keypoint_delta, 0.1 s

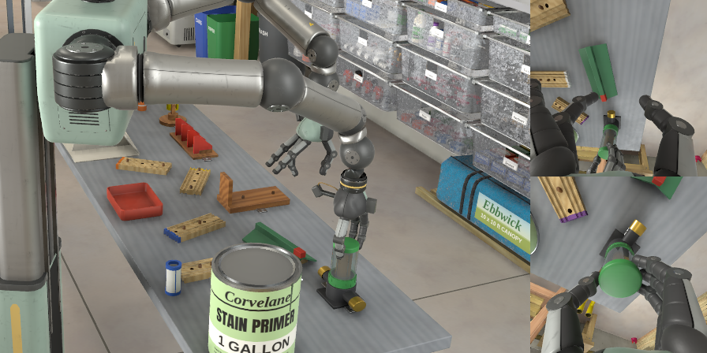R 242 897 1644, 0 100 0, 43 0 90, 52, tips 0 -33 144, 23 28 146, 0 37 147, -23 29 146. L 165 824 1903, -7 100 -2, 92 7 38, 60, tips 0 40 145, 23 -103 129, 0 -38 147, -23 -103 129. Base. Camera 1901, 3 41 91, 100 -6 0

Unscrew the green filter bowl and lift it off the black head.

R501500500533500506467500491t500533488i500487497m500474495r500485497 L500501500496501499504501502t500500500i500500500m500500500r500500500 B500500500
